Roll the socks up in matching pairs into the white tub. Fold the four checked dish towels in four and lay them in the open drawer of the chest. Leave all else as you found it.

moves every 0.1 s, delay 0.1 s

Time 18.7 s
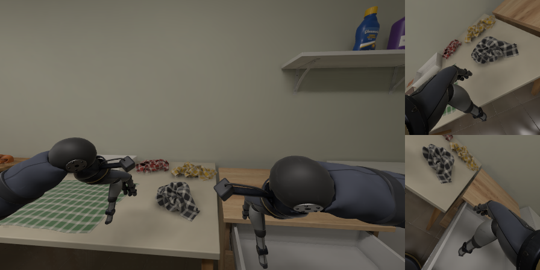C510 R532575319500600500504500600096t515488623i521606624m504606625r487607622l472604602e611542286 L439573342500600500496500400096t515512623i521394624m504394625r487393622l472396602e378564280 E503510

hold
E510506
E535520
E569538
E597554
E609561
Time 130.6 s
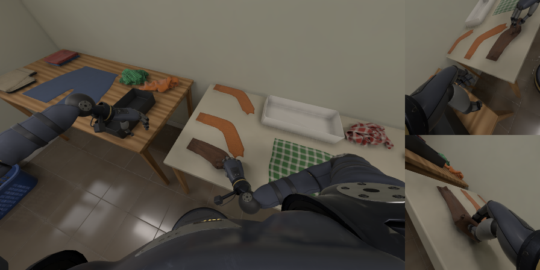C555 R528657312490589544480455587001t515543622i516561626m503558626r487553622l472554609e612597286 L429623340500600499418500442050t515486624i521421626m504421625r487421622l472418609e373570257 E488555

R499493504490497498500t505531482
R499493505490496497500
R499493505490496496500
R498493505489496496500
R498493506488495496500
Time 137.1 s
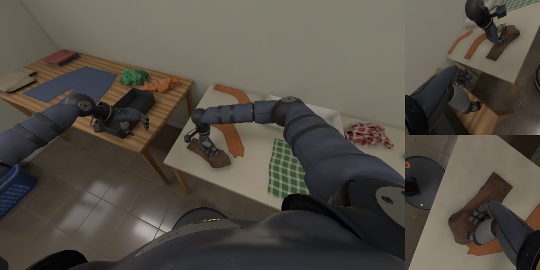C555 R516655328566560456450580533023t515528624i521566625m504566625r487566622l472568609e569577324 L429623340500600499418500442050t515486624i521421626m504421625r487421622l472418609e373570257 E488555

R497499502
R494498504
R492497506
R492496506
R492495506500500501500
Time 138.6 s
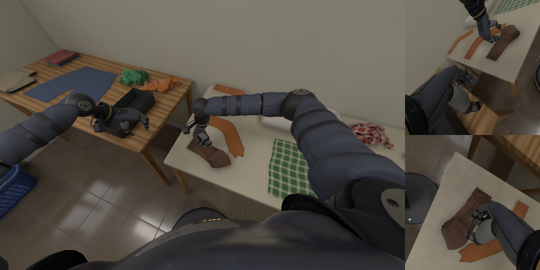C555 R508644333553577464436563543023t515528624i521566625m504565626r487566622l472568609e574571325 L429623340500600499418500442050t515486624i521421626m504421625r487421622l472418609e373570257 E488555

R501498500
hold
R500500500
R500500500t500499500i500501500m500501500r500501500l500502500
R502499498502502503500
R505497497504504505500t500498500i500502500m500503500r500503500l500503500
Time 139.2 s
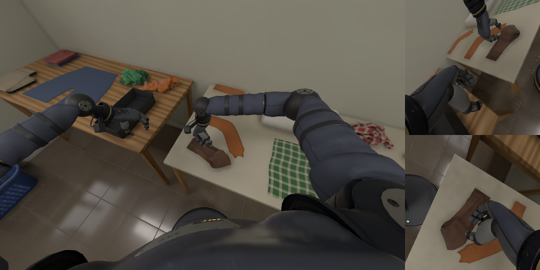C555 R508643333551578465435562544024t515528624i521566625m504566626r487566622l472568609e575571324 L429623340500600499418500442050t515486624i521421626m504421625r487421622l472418609e374570257 E488555

R507497496506505506500t500498500
R508497495507505507500t500497500i500503500m500503500r500503500l500503500
R508498494507505508500m500502500r500502500
R508498494507505508500t500496500i500504500m500504500r500504500l500504500
R508498494507506508500
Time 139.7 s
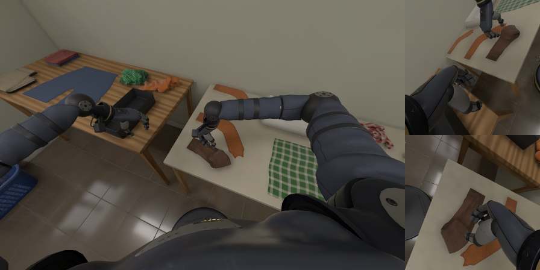C555 R511642331536589472432546558031t515524624i521570625m504570626r487571622l472573609e589571320 L429623340501600499418500442050t515486624i521421626m504421625r487421622l472418609e373570257 E488555

R509498494508507509500t500496500i500504500m500504499r500504500l500504500
R510499492509507510500t500497500r500503500
R511499491510507511500t500496500i500504500m500503500r500503500l500503500
R511499491511508512500t500496500i500504500m500504500r500503500l500503500
R512500491512508512500t500496500i500504500r500504500l500504500
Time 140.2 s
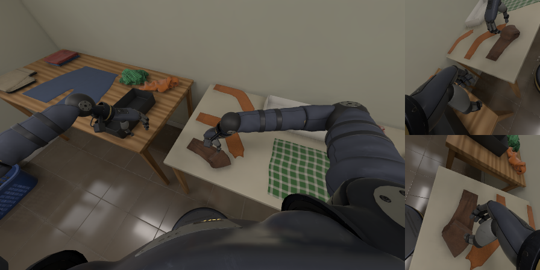C555 R515642328517597483434524571041t515519624i521575625m504575625r487575622l472577609e601572312 L429623340501600499418500442050t515486624i521421626m504421625r487421622l472418609e373570257 E488555

R512502489513507511500t500497500m500503500
R513505487514506510500t501496500i500503500m500503500r500504500l500504500
R513508486514506509500
R513511487514506509500t500497500i500503500m500503500r500503500l500503500
R512513488514506509500t500498500e515512474
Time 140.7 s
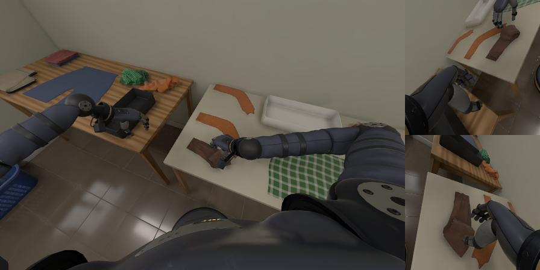C555 R521644322497600507442492581051t515514624i521580625m504579625r487581622l472583609e615577298 L429623340501600499418500442050t515486624i521421626m504421625r487421622l472418609e373570257 E488555

R511514488514506509500t500498500i500503500m500503500r500502500l500502500e511512476
R509514491513505509500t500498500e507513479
R506514493512505508500t500498500m500502500r500502500l500502500e504514483
R504514495511504507500
R502513497510503506500
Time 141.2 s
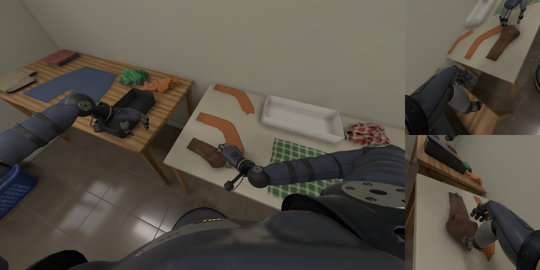C555 R526652318483593531455464582057t515511624i522583625m504583625r487583622l472586609e621584285 L429623340500600499418500442050t515486624i521421626m504421625r487421622l472418609e373570257 E488555

R501512498506502503500
R500512499503501501500t500499500i499501500m500501500
R500513500502500501500
R500513500
R500508499
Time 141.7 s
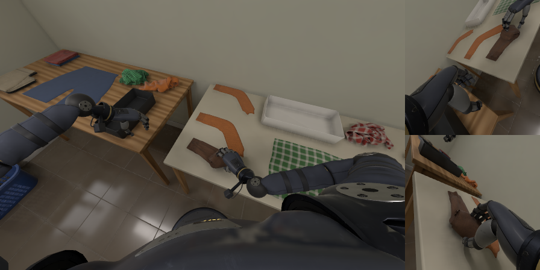C555 R526659317479589540458455579059t515510624i521583625m504584625r487584622l472586609e619590282 L429623340500600499419500442050t515486624i521421626m504421625r487421622l472418609e373570257 E488555

R500502500501500500500
hold
R500500500500500500500
Rt500501500i500499500r500498500l501497500
R500501501498500499500m500499500r500499500l501499500
R500502501495500498500t500502500i500498500m500497500r500498500l500498500
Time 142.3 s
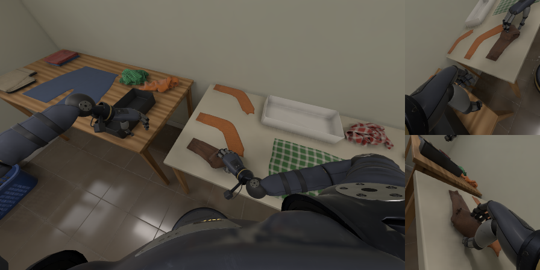C555 R526660317479589540458454579059t515510624i521583625m504584625r487584622l472586610e619591282 L429623340500600499418500442050t515486624i521421626m504421625r487421622l472418609e373570257 E488555

R500503502494500497500t500506500i500497500m500499500r500495500l500496500
R500503502495500497500t501512499i500493500m500497500l500495500
R499502501495500497500t501520497i500489499m500495499r500495500l500495500
R499502501495500497500t501521496i500487499m500493499r500496500l500496500
R500501502494500497500t500513498i500491499m500493500r500494500l500495500
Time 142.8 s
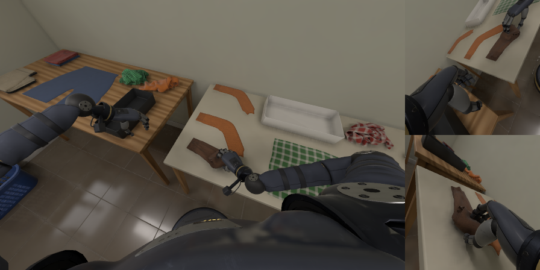C555 R526661318484594531456465583035t516526623i521574625m504579624r487577622l473579610e618590284 L429623340500600499418500442050t515486624i521421626m504421625r487421622l472418609e373570257 E488555

R500501502494500497500t500503500i500496500r500495500l500495500
R499500501496500498500t500495501i500501500m500498500r500498500l500498500
R499500501498500499500t499489502i500504501m500500501r500501500l500501500
Rt499487503i500506501m500501501r500503500l500503500
R500501501501500501500t499491502i501503501m500499501r500501500l500501500
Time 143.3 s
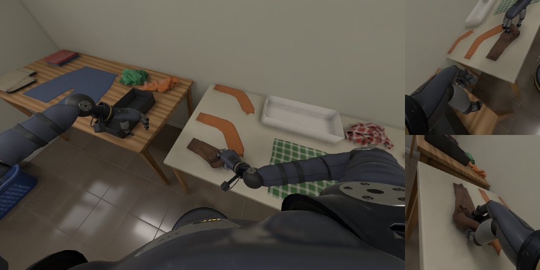C555 R526662318487596524455473585028t516530622i521570624m504574625r487573622l472575610e618589286 L429623340500600499418500442050t515486624i521421626m504421625r487421622l472418609e373570257 E488555

R499501502502500501500t500496501
R499501502503500501500t500501500i500497500m500496500r500497500l500497500
R499500502503500501500t501510498i500496499m500498499r500494500l500494500
R499500502503500501500t502520495i499492498m500496498
R499501502503500502500t503531490i499486497m500493498r500496500l500496500
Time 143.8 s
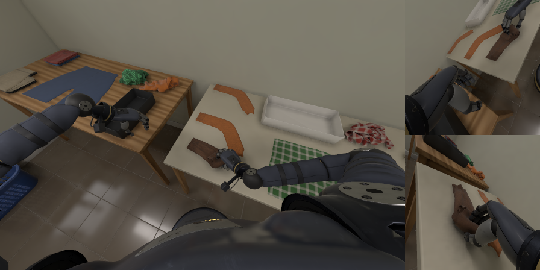C555 R526662319486595527456469584033t515523624i521571625m504571625r487571622l472573610e618590285 L429623340500600499418500442050t515486624i521421626m504421625r487421622l472418609e373570257 E488555

R499501501503500502500t503531487i499483495m500491497r500498500e499501501
R499501501504500503500t503523490i500485496m500491498r500497500l500497500
R500501501506500503500t502518492r500496500l500496500
R500501500506500503500m501493498r500496500l500495500
R500501501506500503500t502517492i499484495m501492498r500496500l500496500
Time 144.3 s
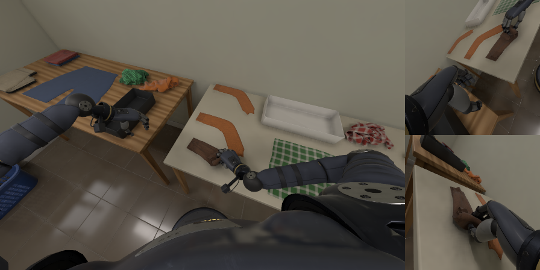C555 R525662320481592536457460581006t516544620i521565625m504565624r487565622l472567610e617592284 L429623340500600499418500442050t515486624i521421626m504421625r487421622l472418609e373570257 E488555

R500501501506500503500t502516493r500496500l500497500
R499501501506500503500t502519491i499482495m500491498
R499501501506500503500t503522489i500480493m500491497l500498500
R500501501506500503500t503523488i500479493m500490497r500498500
R500501500506500503500t503525487i500478492m501489496r500497500l500498500
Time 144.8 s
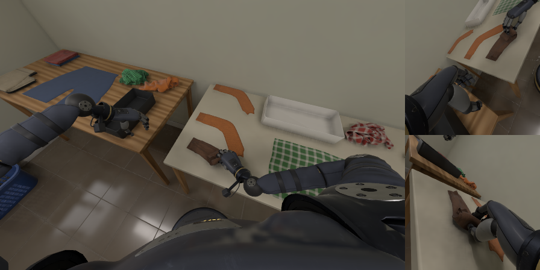C555 R525662321477586545459450576006t517544620i520565625m504564625r487561622l472563610e617594282 L429623340500600499418500442050t515486624i521421626m504421625r487421622l472418609e373570257 E488555

R500501501506500503500t503525486
R500501501506500503500i499477491l500498500
R500501500506500503500t503525486i499476491m500488495r501498499
R500501500506500503500
R500501500506500504500
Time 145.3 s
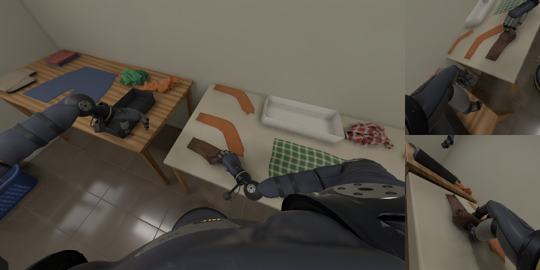C555 R524662322472579554463439570005t517545620i519566626m504564625r487560622l472560610e616596280 L429623340500600499418500442050t515486624i521421626m504421625r487421622l472418609e373570257 E488555

R500502499506500504500r500498500
R500501499505500503500
R500500500503500501500
Rt503525486i500475491
hold
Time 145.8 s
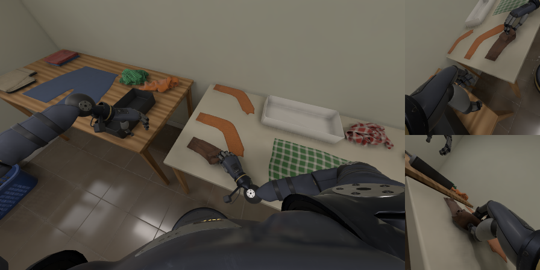C555 R524662322468572561466431564005t517545620i520566626m504564625r487559622l472560610e615599279 L429623340500600499418500442050t515486624i521421626m504421625r487421622l472418609e373570257 E488555

Rm501488495l500499500
Rt503526485r500498499
Rm501487495
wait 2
R500497500497500499500i498475490
R499494500494500497500t502527485l501499500
R499493500493499496500r500498500
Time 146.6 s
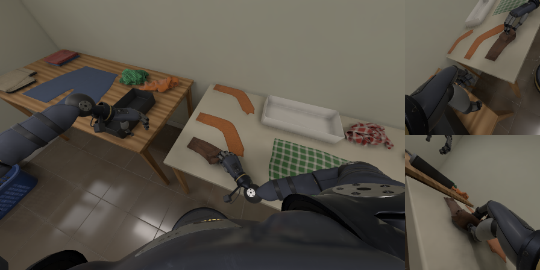C555 R524662322469575559465434566005t517545621i520566626m505563625r487558622l472559610e615598279 L429623340500600499418500442050t515486624i521421626m504421625r487421622l472418609e373570257 E488555

R499492501493499496500
R499492501493499496500i502474490
R498492500493499496500
R498492501492499496500
R498492501491499496500t502528484m500487495
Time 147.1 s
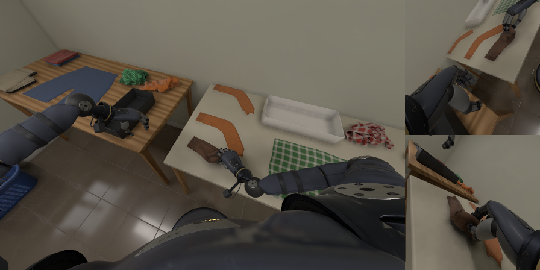C555 R524658321475585546458448574005t518544621i522565626m505563625r487557622l473558610e618592281 L429623340500600499418500442050t515486624i521421626m504421625r487421622l472418609e373570257 E488555

R498492502491499495500e501488511
R498493502491498495500
R498493503490497494500r500498499l500499500
R497493503490497493500t502529483
R496492504490497493500
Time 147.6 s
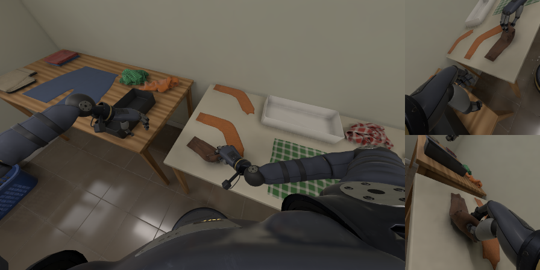C555 R523654322483594529451466580005t519544622i522564626m504561626r487556622l473557610e618586287 L429623340500600499418500442050t515486624i521421626m504421625r487421622l472418609e373570257 E488555

R496492504489497493500i497475490
R495492505488496493500
R495493506488496492500t502530483m500488495
R495494507488496492500
R495495507487496492500i503475490
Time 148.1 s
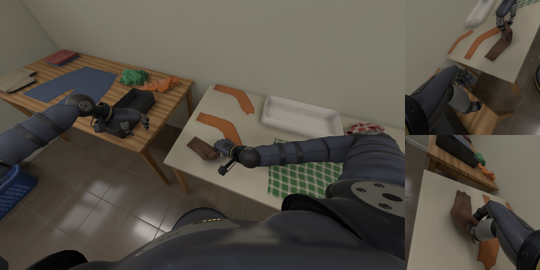C555 R521651324494599510443488581004t517543622i516564626m504560625r487555621l473557610e616582294 L429623340500600499418500442050t515486624i521421626m504421625r487421622l472418609e373570257 E488555

R494496507487496491500t503531482
R494498506488496491500l500499500
R493499506488495490500e480489524
R492500506489495490500e477489525
R492500507489495490500r500499500e475491523
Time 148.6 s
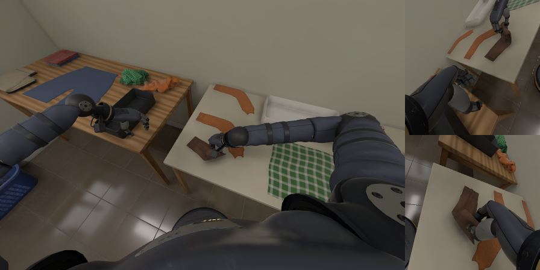C555 R518650327511599488436517575003t518543622i515563625m503559625r487555621l473556610e607576306 L429623340500600499418500442050t515486624i521421626m504421625r487421622l472418609e373570257 E488555

R492501507489494490500
R491500507490494490500
R491501506490494490500
R492501506490495491500
R492501505491495491500
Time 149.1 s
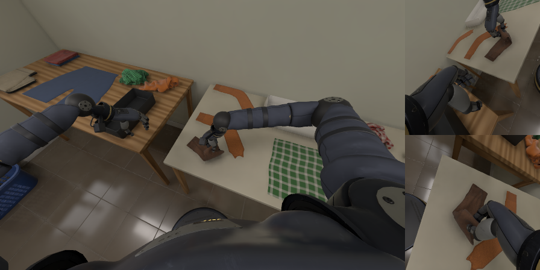C555 R514650330533590470434545561003t518543622i515563625m503558625r487554621l473556610e591572318 L429623340500600499419500442050t515486624i521421626m504421625r487421622l472418609e373570257 E488555

R492501505492495491500
R493502504493495491500
R493502504493495492500
R493503504494495492500
R494504504495495492500
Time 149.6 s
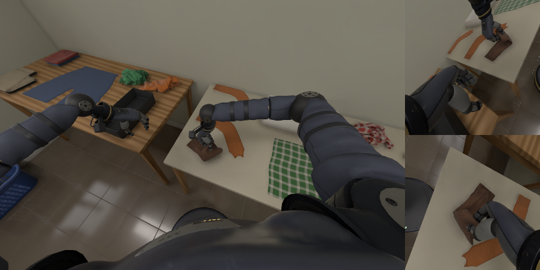C555 R511650332548579463437561548002t519543622i515562625m503558624r487554621l473556610e580572323 L429623340500600499418500442050t515486624i521421626m504421625r487421622l472418609e373570257 E488555

R494505503495496493500
R494505503495496493500
R495506502496496493500
R495506502496496494500
R495506502496496494500
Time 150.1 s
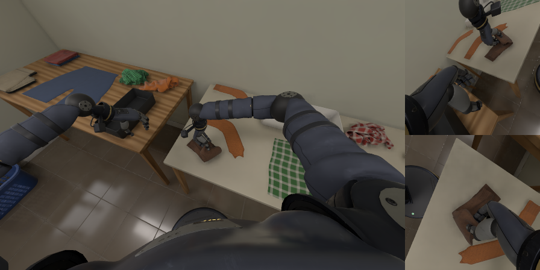C555 R508653334562568461443574537002t519543622i515562625m504557624r487554621l473556610e565574325 L429623340500600499418500442050t515486624i521421626m504421625r487421622l472418609e374570257 E488555

R496505502496497494500
R496504502497497494500
R497503501498498497500
R499501500
hold
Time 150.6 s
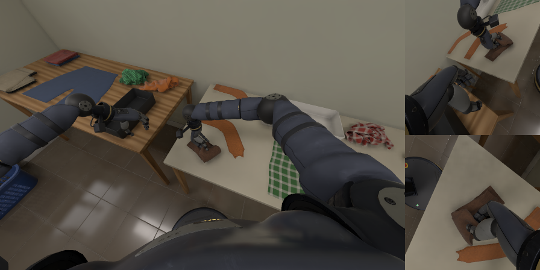C555 R507655334569561460448580530002t520543622i515562625m504557624r487554621l473556610e557576325 L429623340500600499418500442050t515486624i521421626m504421625r487421622l472418609e374570257 E488555

hold
hold
hold
hold
hold
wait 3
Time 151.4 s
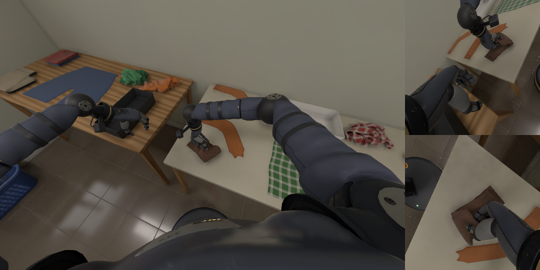C555 R507655334569561460447579531002t520543622i515562625m504557624r487554621l473556610e557576325 L429623340500600499418500442050t515486624i521421626m504421625r487421622l472418609e373570257 E488555

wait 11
R500499500t501531482i504477491
R499498500t499521490i504481494m501495498r500502500l500503500
R499498501t497502499i504491498m501502500r500507500l500506500
R499498501t495490502i504498500m500505501r500508500l500508500
R499498501t494484502i503506500m500511501r501510500l500508500
R499498500t495484501i503507500m500510501r500508500l500508500
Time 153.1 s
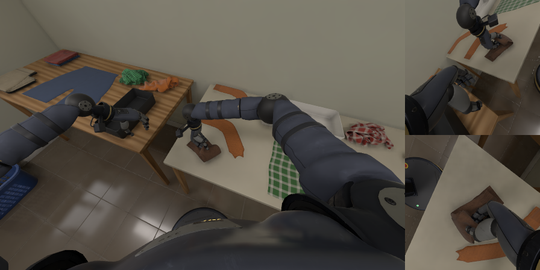C555 R506654335569561460447579531011t518536624i519561625m504561625r487561621l473563610e557576325 L429623340500600499418500442050t515486624i521421626m504421625r487421622l472418609e373570257 E488555

Rt497487500i503508500m500506500l500506500
Rt500497500i501502500m500501500
Rt501502500
Rt501504500i499498500m500499500
hold
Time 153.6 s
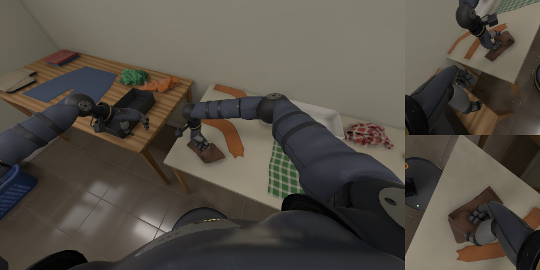C555 R506654335569561460447579530029t515525625i521568625m504568625r487568621l473570610e557576325 L429623340500600499418500442050t515486624i521421626m504421625r487421622l472418609e373570257 E488555

hold
R497499502
R494498504
R491497505
R491497505
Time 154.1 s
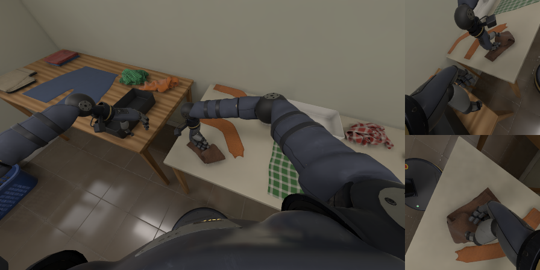C555 R504653336569561460447579531027t515526625i521567625m504568625r487568621l473570610e555576325 L429623340500600499418500442050t515486624i521421626m504421625r487421622l472418609e373570257 E488555

R491495505
R492494505
R493492504501500502500
R494490503503500505500
R496488503505500508500e514489504
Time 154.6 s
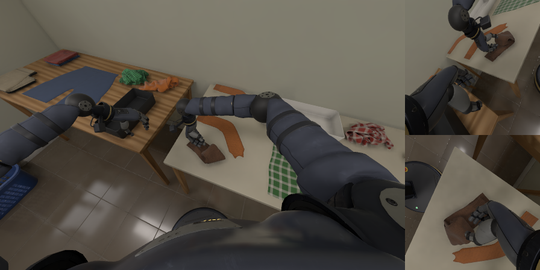C555 R500650338567563461446578531027t515526625i521567625m504568625r487568621l473570610e551575326 L429623340500600499418500442050t515486624i521421626m504421625r487421622l472418609e374570257 E488555

R497488502505500509500
R498488502504500508500
R498489501504500507500
R499489500504500506500
R500490500503500505500
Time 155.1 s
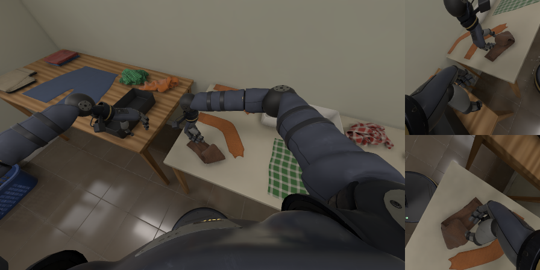C555 R498644340557575467435566537027t515526625i521567625m504568625r487568621l473570610e559570327 L429623340500600499418500442050t515486624i521421626m504421625r487421622l472418609e373570257 E488555

R500494500
hold
hold
hold
R503498499502502503500t500499500i500502500m500501500r500501500l500501500
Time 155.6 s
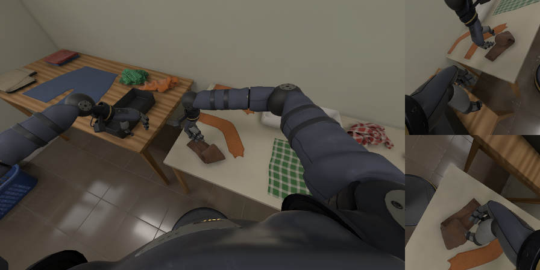C555 R498642340555577468433563539027t515526625i521567625m504568625r487568621l473570610e563569327 L429623340500600499418500442050t515486624i521421626m504421625r487421622l472418609e374570257 E488555

R506496497504504505500t500497500i500503500m500502500r500503500l500503500
R508496496505505507500
R508496496506505507500t500497500i500503500m500503500r500504500l500504500
R507496496506505507500t500498500
R507497496506506508500t500497500i500503500m500504500r500503500l500503500 L500500500
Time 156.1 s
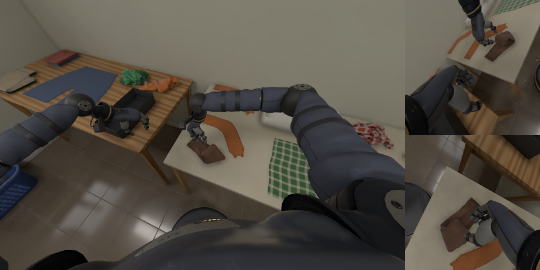C555 R500640338544585472430552549033t515523625i521571625m504571625r487572621l473573610e572568326 L429623340500600499418500442050t515486624i521421626m504421625r487421622l472418609e373570257 E488555

R509498495506506508500i500503500
R510497495507506509500t500497500i500503500m500503500r500503500l500503500
R510497495508507510500t500496500i500503500m500503500r500503500l500503500
R511498493508508510500i500503500m500503500r500503500l500503500
R511499492509508511500t500496500i500504500m500504500r500504500l500504500
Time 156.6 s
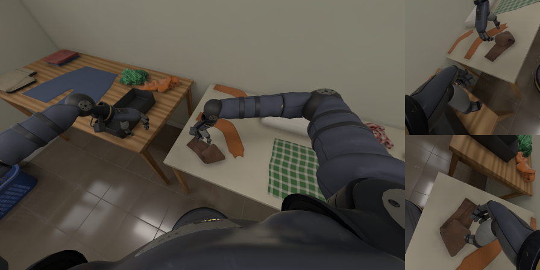C555 R504639336526595480430533563042t515519625i521575625m504575626r487576621l473578610e586569321 L429623340500600499418500442050t515486624i521421626m504421625r487421622l472418609e373570257 E488555

R511500492510508512500
R512501491511508511500t501496500i500504500m500504500r500504500l500504500e528507481
R512503490512508510500e525508481
R512506489513507510500t500496500i500504500m500503500r500503500l500503500
R512508488514506510500t500497500m500503500r500503500l500503500
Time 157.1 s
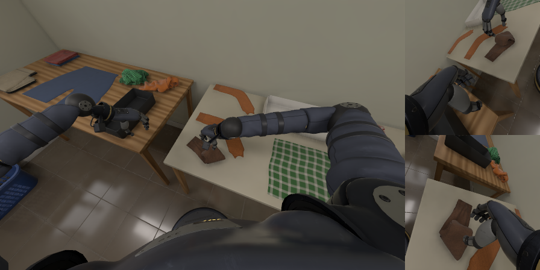C555 R510640332503600498437504577052t515514625i521580625m504581626r487581621l472583610e602572312 L429623340500600499418500442050t515486624i521421626m504421625r487421622l472418609e373570257 E488555

R512511488514506510500t500496500i500503500m500503500r500503500l500503500
R512513489513506510500t500497500i500503500m500503500r500503500l500503500
R510515490513506509500t500497500m500503500r501503500
R508515491513506508500t500497500i500503500m500503500r501503500l500502500
R506515492512505508500
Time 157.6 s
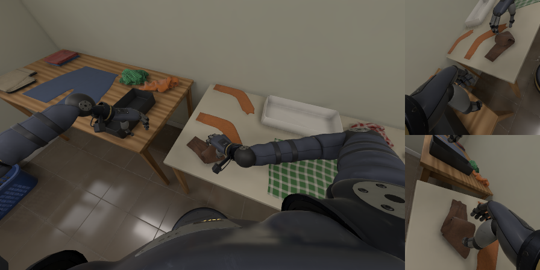C555 R515647327486596525449471581062t515509625i521585625m504585626r488586621l472588610e613585295 L429623340500600499418500442050t515486624i521421626m504421625r487421622l472418609e373570257 E488555

R505514494511505507500t500497500i500502500m500502500r500502500l500502499
R504514496510504506500t500498500
R502512498508503505500i500501500
R500512499505502503500m500501500r500501500e496509497
R499513499503501502500i500501500
